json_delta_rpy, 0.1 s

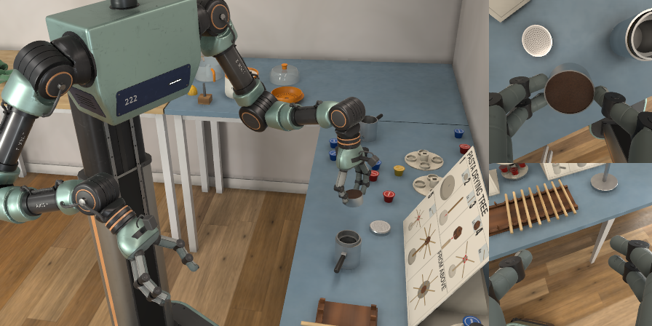R 459 -257 237, 75 15 -64, 20 -98 0, 83, tips 0 -51 145, 12 50 147, -12 50 147. L 481 346 137, 12 2 -99, -5 -100 -3, 46, tips 0 32 145, 12 -31 146, -12 -31 147. Base. Camera 1151 -768 999, -60 62 -51, 74 67 -4

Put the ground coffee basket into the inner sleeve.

{"right": {"position": {"x": 0.2, "y": -1.2, "z": -0.4}, "grip": 0.67}, "left": {"position": {"x": 3.7, "y": -19.1, "z": -1.2}, "rotation": {"roll": -0.8, "pitch": 0.0, "yaw": 1.0}, "grip": 0.25}, "base": {"forward": 0.1, "left": -0.6, "turn_left": 0.0}}
